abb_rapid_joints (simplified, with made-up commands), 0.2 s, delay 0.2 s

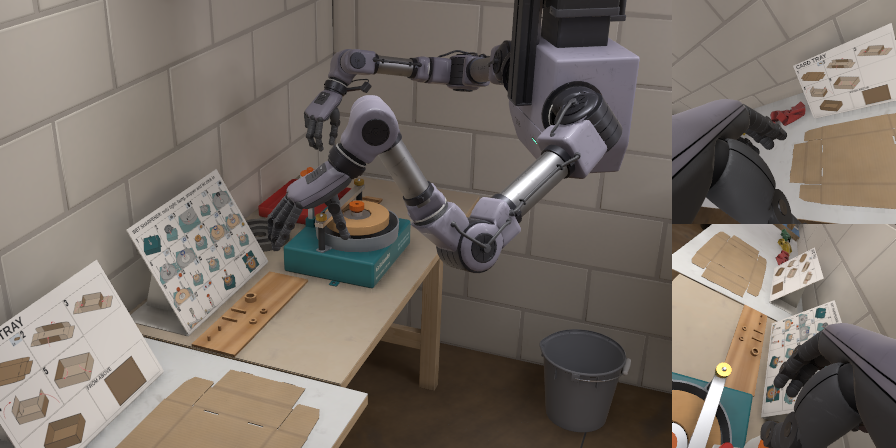R joints 8 70 100 92 -70 -34, 474 -501 348, 0 1 -100, 75 66 1, 34, tips 15 22 124, 23 72 126, 5 71 125, -11 40 66, -27 37 59. L joints 54 27 96 28 -112 3, 593 425 527, 0 0 -100, -100 0 0, 96, tips 15 12 123, 26 -105 124, 5 -106 125, -16 -106 122, -40 -102 103. Torso joints 663. Base. Camera 699 1799 1202, -10 -90 -43, -99 11 -1
T_ROB_R: MoveAbsJ [8.0,70.0,99.8,91.8,-69.6,-33.8], v10, fine, tool0;
T_ROB_R: g_MoveTo 34.1;
T_ROB_R: Set_thumb [15.4,22.4,124.2];
T_ROB_R: Set_index [22.7,71.7,125.7];
T_ROB_R: Set_middle [5.0,71.3,125.4];
T_ROB_R: Set_ring [-11.3,40.3,65.7];
T_ROB_R: Set_little [-27.0,37.5,59.5];
T_ROB_L: MoveAbsJ [53.6,27.0,96.5,28.1,-112.3,3.2], v10, fine, tool0;
T_ROB_L: g_MoveTo 96.0;
T_ROB_L: Set_thumb [15.1,12.0,123.1];
T_ROB_L: Set_index [25.9,-105.4,124.4];
T_ROB_L: Set_middle [5.0,-106.2,125.3];
T_ROB_L: Set_ring [-16.1,-106.3,121.7];
T_ROB_L: Set_little [-39.7,-102.0,103.2];
Set_torso [663.1];
Set_base [0.0,0.0,0.0];

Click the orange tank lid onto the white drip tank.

Stop;
